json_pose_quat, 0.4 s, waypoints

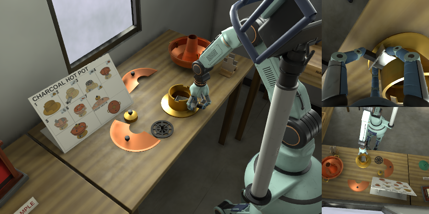R 451 65 867, 1 0 -100, 82 58 1, 55, tips 0 -33 146, 31 19 146, -32 18 146. Base. Camera -326 750 1888, 60 -36 -71, -52 -86 0
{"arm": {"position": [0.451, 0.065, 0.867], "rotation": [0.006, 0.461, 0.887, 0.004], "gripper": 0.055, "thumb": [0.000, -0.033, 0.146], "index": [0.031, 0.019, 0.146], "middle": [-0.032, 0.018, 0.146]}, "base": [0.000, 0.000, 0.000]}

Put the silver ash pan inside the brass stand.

{"arm": {"position": [0.450, 0.065, 0.865], "rotation": [0.006, 0.459, 0.888, 0.002], "gripper": 0.088, "thumb": [0.000, -0.020, 0.148], "index": [0.058, 0.034, 0.145], "middle": [-0.058, 0.033, 0.145]}}
